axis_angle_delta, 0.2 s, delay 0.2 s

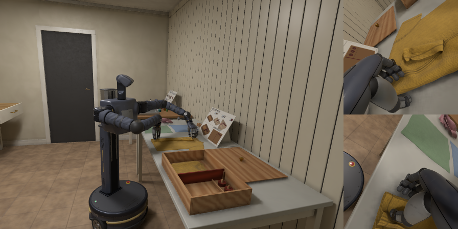R 269 175 18, 7 -7 -100, -66 74 -10, 40, tips 15 19 124, 21 74 126, 4 74 125, -13 75 121, -28 77 109. L 491 444 20, 14 -10 -98, -82 54 -17, 40, tips 15 -19 124, 21 -74 125, 4 -74 125, -13 -75 121, -28 -77 109. Base. Camera 1318 -1176 605, -53 82 -21, 83 55 4

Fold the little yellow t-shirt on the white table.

right position: 0.2 -0.2 -0.1; rotation: -0.81 -0.58 -0.02 1.2; gripper: 3.0; thumb: 0.0 0.4 0.0; index: 0.0 -0.5 0.0; middle: 0.0 -0.4 0.0; ring: 0.0 -0.4 0.0; little: 0.0 -0.7 0.0
left position: 0.2 -0.1 -0.2; rotation: -0.51 -0.86 0.00 3.0; gripper: 3.1; thumb: 0.0 -0.4 0.0; index: 0.0 0.4 0.0; middle: 0.0 0.6 0.0; ring: 0.0 0.5 0.0; little: 0.0 0.4 0.0
base: 0.0 0.0 0.0
